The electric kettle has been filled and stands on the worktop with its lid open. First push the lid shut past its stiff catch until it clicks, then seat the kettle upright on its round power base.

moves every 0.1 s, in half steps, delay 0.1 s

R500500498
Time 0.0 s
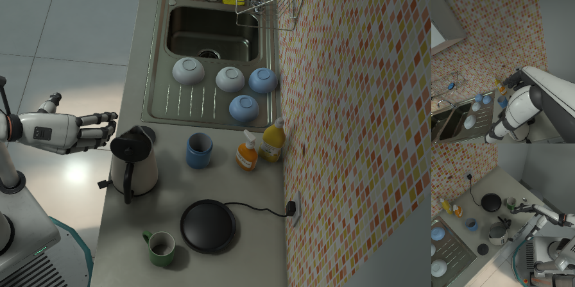C556 R440787461532553578593499462136t521485675i530648677m506649678r482650673l460647646e293798408

Rt500498500i500503499m500501500
Rt500488495i500514493m500508495r500504498l500501499
Rt499477488i500523486m500521486r500508494l499508495
Rt501472481i500530474m500533477r500529481l498516489
Rt502476481m500526478r500527478l497526478
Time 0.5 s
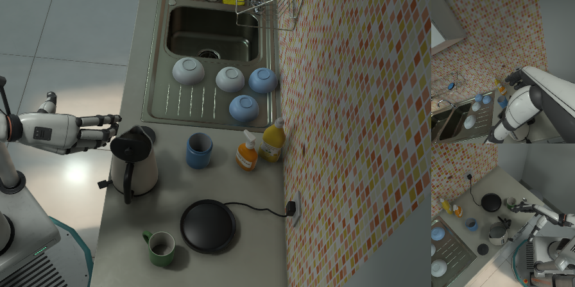C556 R440787461532553578593499462136t521471669i530662671m506659671r482654670l460648645e293798408

Rt500486487i500511488m500512486r500523479l497524476
Rt495494493i500505494m500504493r500510488
Rt499498497l498507491
Rt501500499i500499501m500500501r500499501l501500500
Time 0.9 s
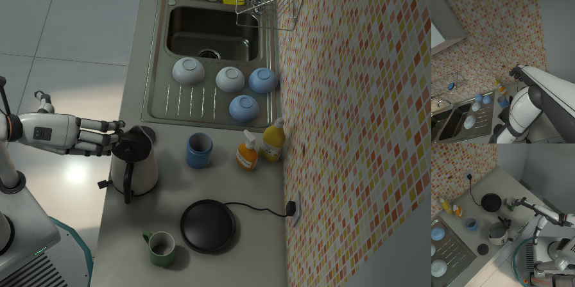C556 R440787461532553578593499462136t520447650i530683650m505684649r482685644l457677619e293798408

R502492502494494498500t502507504i500492509m500493508r500493508l503493509
R506484504484486495500t501510509i500488512m500488512r500488512l504489513
R510474506474476493500t500512511i500487512m500487512r500488512l503489512
R512466509466468489500t500511509i500487511m500487511r500488511l502488511
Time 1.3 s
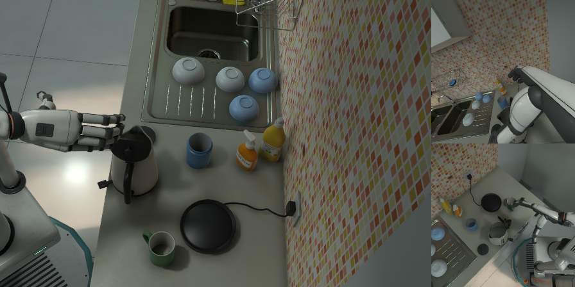C556 R441785462528558576595495469136t521455656i530674658m505676659r482676654l459670628e295796410

R514462507463462484500t500512508i500488510m500488510r500488510l501489510
R512464503463462482500t500509506i500494504m500489508r500492506l500495504
R514464497465462478500i500494504m500495504r500494504l500497503
R514466493467462477500t500503502i500497502m500497502
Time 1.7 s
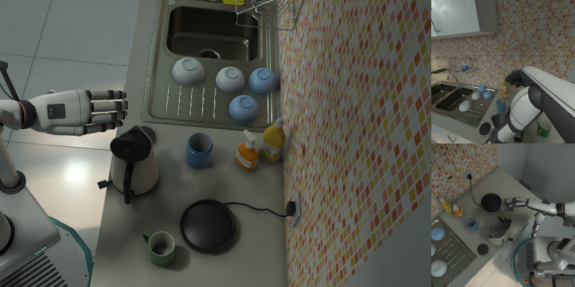C556 R443778463517576563598478500136t521469667i530662669m506661671r482663665l460658638e305786416

R515468489467464475500t500502501
R515468487467464475500t500503501
R515468481467464473500i500496501m500498500
R517470477469464471500t500497498i500499500m500500499
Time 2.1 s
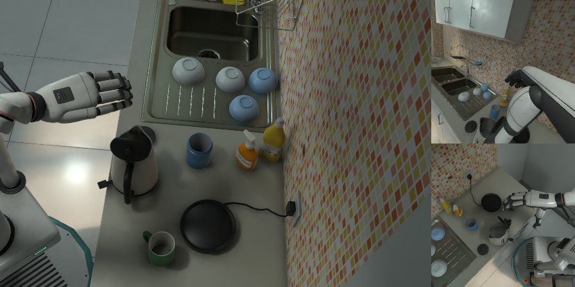C556 R446772460517587546587465535136t521473669i530659671m506659672r482660666l460657639e316779420

R517472475469464471500t500501500m501500500
R517474473467466471500t500502501i500502499m500501500
R517474471469466469500
R515472469469466469500i500501500
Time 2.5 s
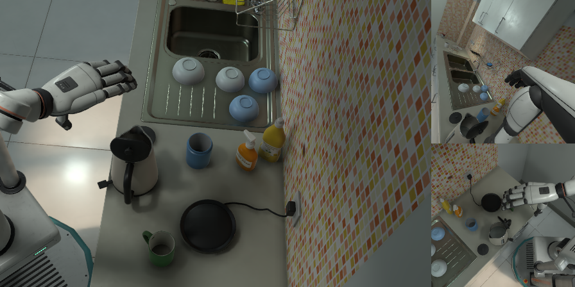C556 R451766453527591530565459565136t521474669i530658671m506659672r482660666l460657639e326774422

R517474467469468469500
R518474465469468467500
R516474465469468467500
R516474463467470467500
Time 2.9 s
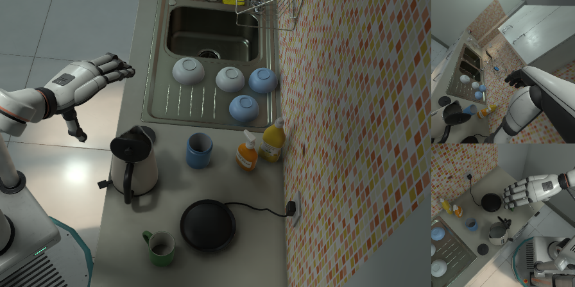C556 R456760446544588519535464586136t521474669i530659671m506659672r482660666l460657639e335771423

R516474461467470467500
R514474461467470467500
R514472461467470467500
R512472462467470467500
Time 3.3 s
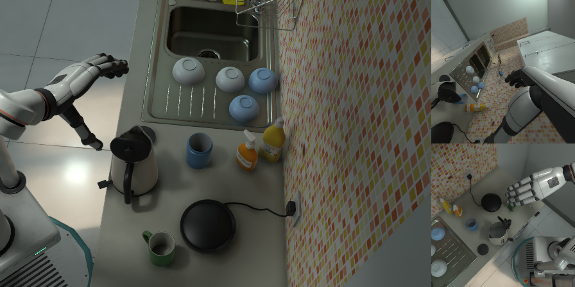C556 R460754437563577511506481598136t521474669i530659671m506659672r482660666l460657639e342770423

R510472462465472466500
R508472462467474469500
R505476468473478475500
R503484478479484481500
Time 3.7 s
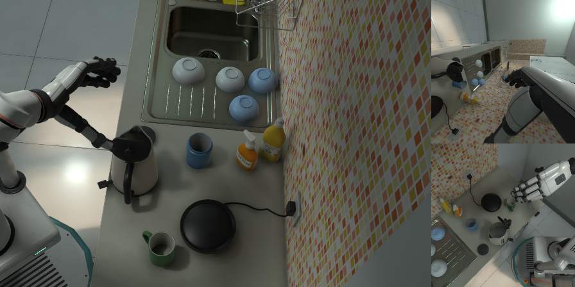C556 R463747430578562510483505598136t521474669i530659671m506659672r482660666l460657639e348768421

R501490488486492489500
hold
R498500498500500500500
R500500498
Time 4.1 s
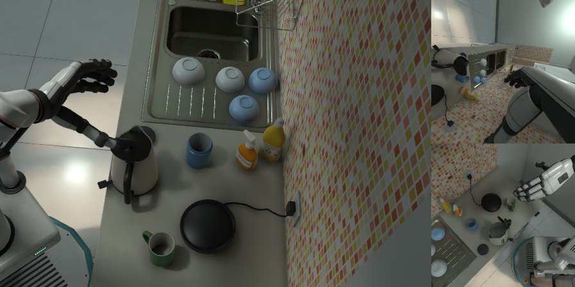C556 R464745428581557510478515596136t521474669i530659671m506659672r482660666l460657639e351768421

hold
R498502498
R498508498e500508500
R498516498e502518500
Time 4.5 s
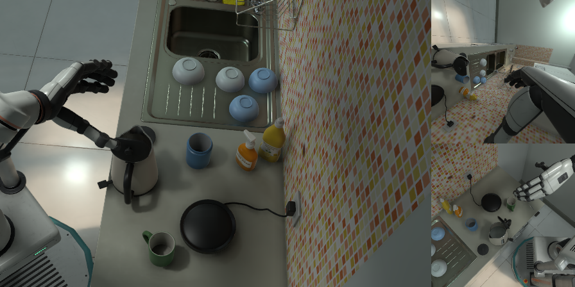C556 R464745428581557511477514596136t521474669i530659671m506659672r482660666l460657639e351768421

R498524498e502526498
R498532498e500534500
R498538500e500540500
R498544500e498544500
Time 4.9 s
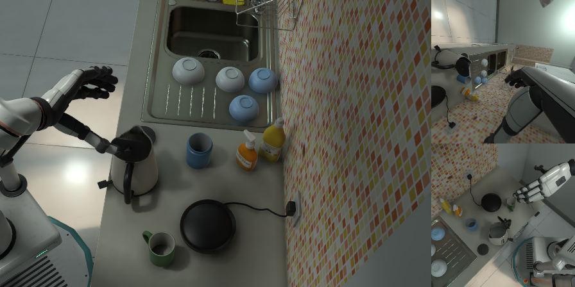C556 R464751428581557511477514596136t521474669i530659671m506659672r482660666l460657639e351773421

R498550498e494544504
R498550498e494542502
R498546498e496542502
R498538498e502540498
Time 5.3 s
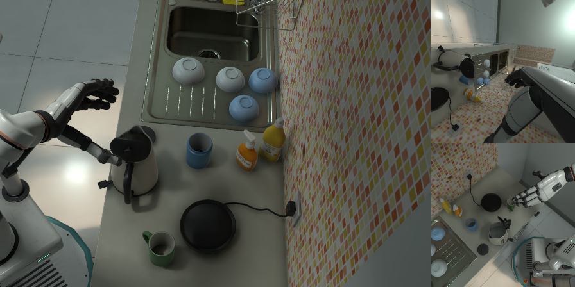C556 R464763428581557511477514596136t521474669i530659671m506659672r482660666l460657639e349783421

R498538498e504540498
R498540498e502542498
R498544500e500544500
R498542500e500544500
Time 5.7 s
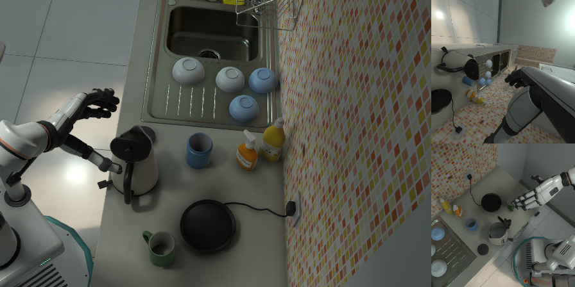C556 R464772428581557511477514596136t521474669i530659671m506659672r482660666l460657639e350792421

R498540498e502542498
R498540498e502542500
R498542498e502542500
R498542500e500542500
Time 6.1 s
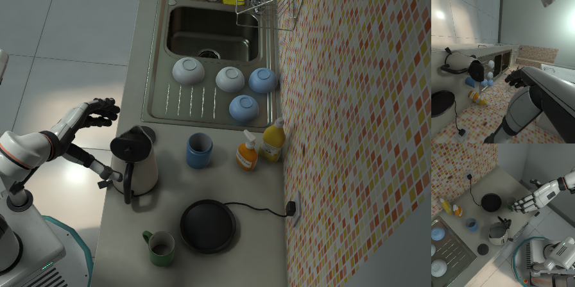C556 R464780428581557511477514596136t521474669i530659671m506659672r482660666l460657639e350801421

R498540498e502540500
R498540498e500540500
R500540498e502540500
R498538500e502540498
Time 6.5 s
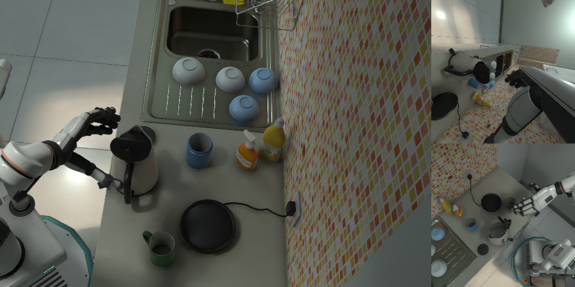C556 R464790428581557511477514596136t521474669i530659671m506659672r482660666l460657639e349810421

R498540500e502542498
R498540498e502542500
R500542498e500542500
R498540498e502542500
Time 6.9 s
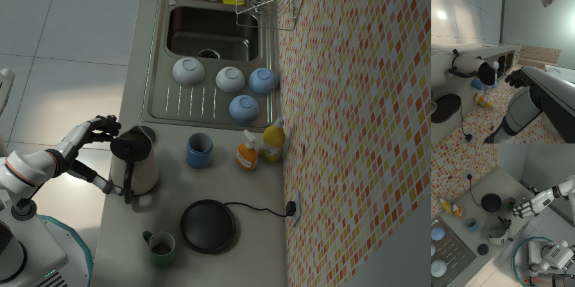C556 R464798428581557511477514596136t521474669i530659671m506659672r482660666l460657639e350819421

R498542498e502542500
R498540498e500542500
R498542500e500542500
R498540500e502542500
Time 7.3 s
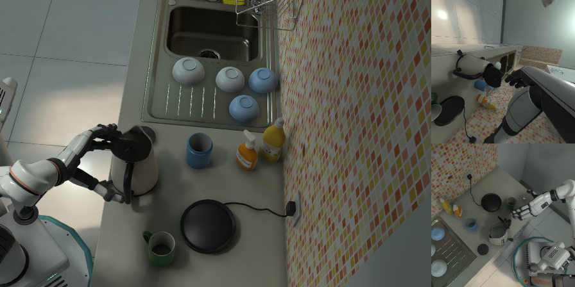C556 R464808427581557511477514596136t521474669i530659671m506659672r482660666l460657639e350829421

R498542498e502542500
R500540498e502542498
R498532498e506540496
R498524500e510536496
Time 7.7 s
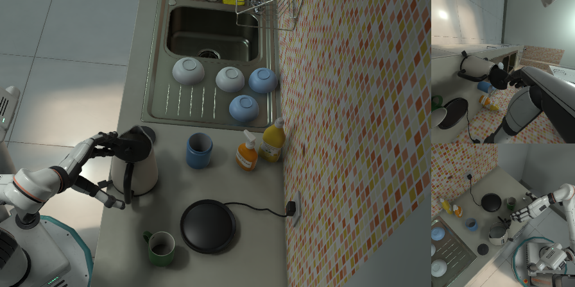C556 R464817428581557511477514596136t521474669i530659671m506659672r482660666l460657639e350838421

R498516498e506524496
R500508498e502510500
hold
hold
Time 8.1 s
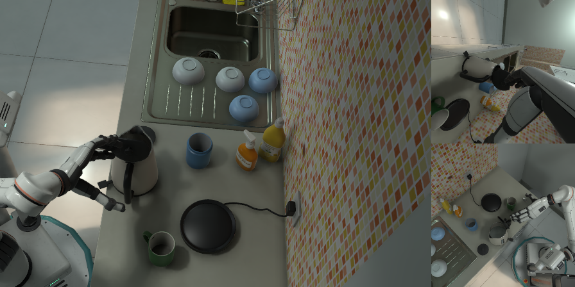C556 R464820427581557511477514596136t521474669i530659671m506659672r482660666l460657639e351843421

R500502502
R508508510
R515516523
R516522539
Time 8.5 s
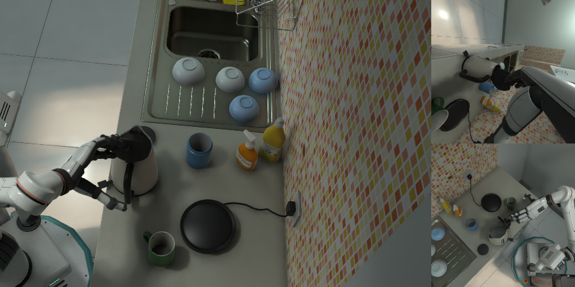C556 R465821429581557510478514596136t521474669i530659671m506659672r482660666l460657639e351843421

R512522553500498500500
R505514560
R503510560
R501512564
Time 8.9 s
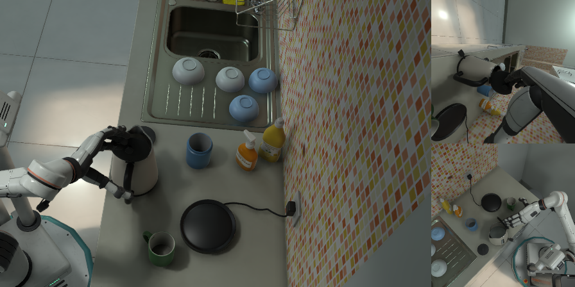C556 R468825441581558510477515596136t521474669i530659671m506659672r482660666l460657639e347844420

R501520562
R501532560
R502544552
R500548540
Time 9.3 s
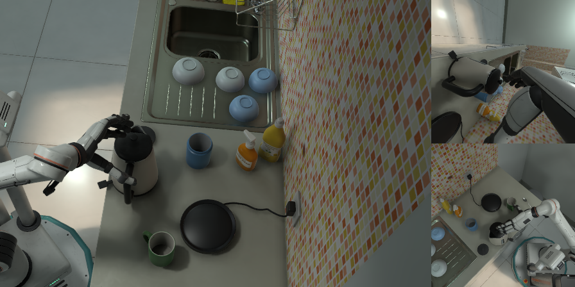C556 R469830453581558510478515596136t521474669i530659671m506659672r482660666l460657639e343844417

R501548528
R499540512
R498534502
R496528498
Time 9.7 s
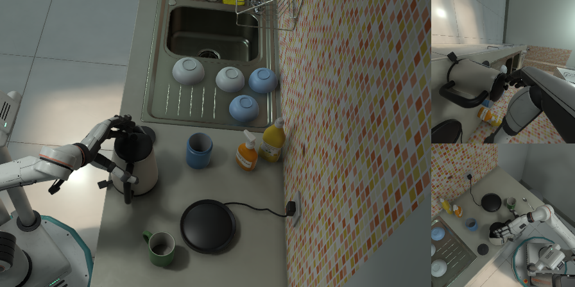C556 R469841460581557510477515596136t521474669i529659671m506659672r482660666l460657639e338845415

R500524498
R502526498i504500500
R502528498i505500500
R504524498
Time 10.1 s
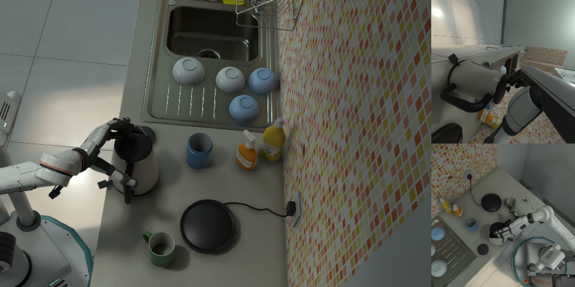C556 R469844460581557513477512597136t521474669i522658670m505659672r482660666l460657639e335846416

hold
Ri510501501
Ri512501501
R504514498i513501501
R504500498i514501501
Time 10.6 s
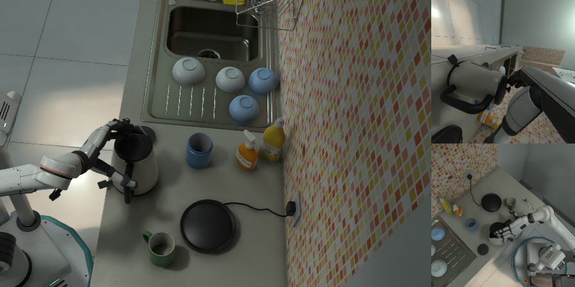C556 R468845460581557514476509597136t521474669i521658670m504659672r482660666l460657639e334846416

R502482500488500497500i514501501
R492472510490498492500i514500501
R477472521495494482500i512499501
R464488535499492472500
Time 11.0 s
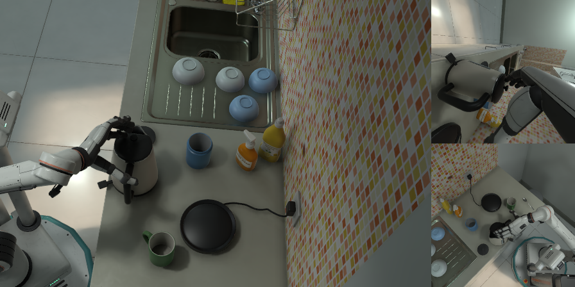C556 R469842461582556513477512597136t521474669i534659671m506659672r482660666l460657639e335846415

R460510544501492466500i494500500
R462536544504498464500i490500499
R472554539503506466500
R485570529501514472500i497500500
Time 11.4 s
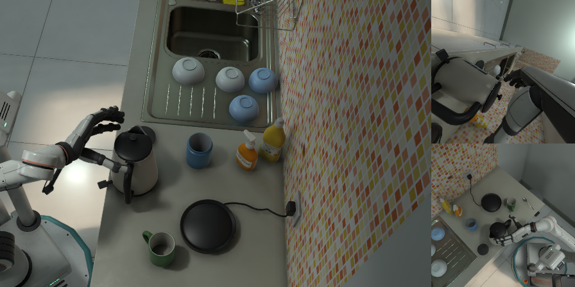C556 R463841469591539516476516596136t521474669i535659671m506659672r482660666l460657639e320852408

R493576520501518478500
R497562512503516484500
R498542508502512490500
R498532508500510492500
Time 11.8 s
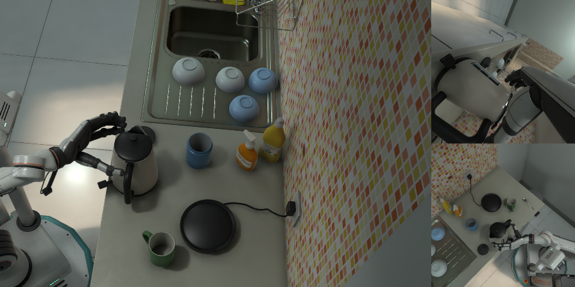C556 R460855474598520505491518598136t521474669i530659671m506659672r482660666l460657639e313860392

R500532506500510494500
R500530506500510494500
R500528504500508494500
R500524506500506494500
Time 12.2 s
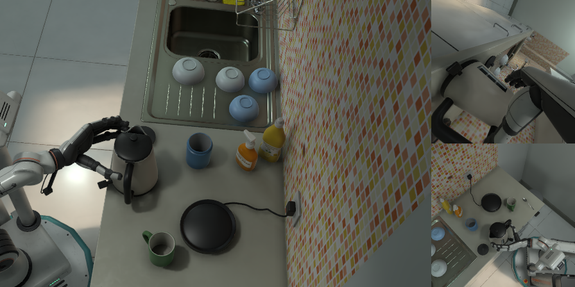C556 R461862475599514496502518598136t521474669i530659671m506659672r482660666l460657639e316861384

R500514506500504496500
R498506504500502498500
hold
hold
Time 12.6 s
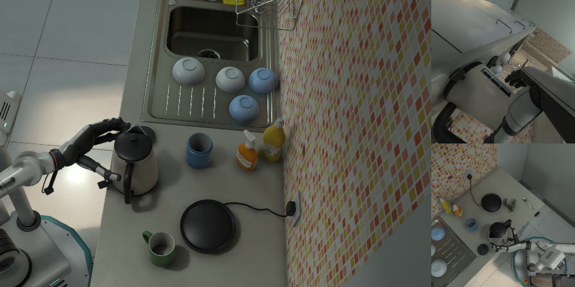C556 R461866476599511493505518598136t521474669i530659671m506659672r482660666l460657639e318861381

hold
hold
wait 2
R500498496
hold
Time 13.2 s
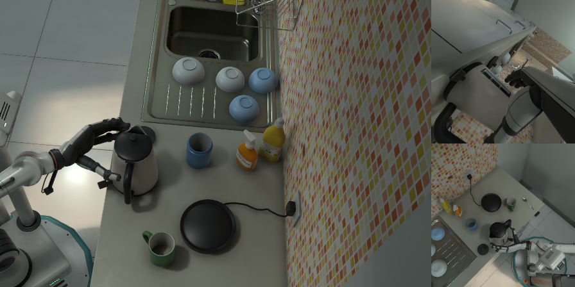C556 R460866476599511493505518598136t521474669i530659671m506659672r482660666l460657639e318861381

hold
R502500500
R514500499
R526502497500500498500
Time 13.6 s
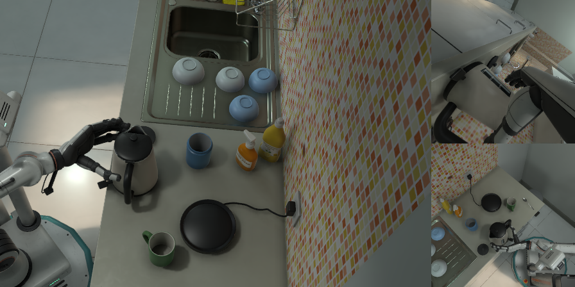C556 R460866476599511493505518598136t521474669i530659671m506659672r482660666l460657639e318861381

R536502498
R542502498500500498500t500502501i500496502m500498501r500497502l500497502
R540502496500500498500t500504503i500494503m500496503r500495503l500495503
R530502495500500498500i500494503m500496503r500495503l500495503
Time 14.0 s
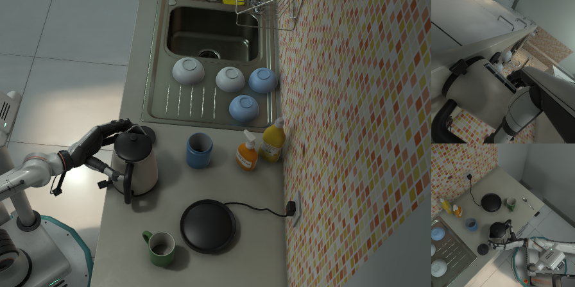C556 R468866476599510492506517598136t521475669i530658672m506659672r482660667l460656640e319858388

R516498497t500504502i500496503m500495503r500495503l500495504
R504498498t500504502i500501500m500495503r500495503l500495504
Rt500503502i500500499m500495503r500495503
Rt500503502m500495502r500495501l500496503
